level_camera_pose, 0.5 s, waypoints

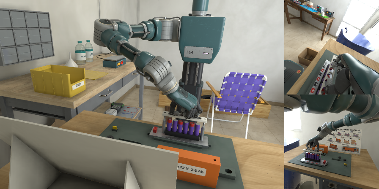R 172 326 647, 7 97 24, 96 0 -28, 24, tips 16 20 107, 16 73 108, 6 45 63, -10 43 56, -22 42 51. Base. Camera 1250, 1 35 94, 100 -4 0
R543582412507597524596500472024t500500500i500500500m500500500r500500500l500500500 B500500500

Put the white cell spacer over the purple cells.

R543587412507597524596500472009t500507498i501493498r500499501
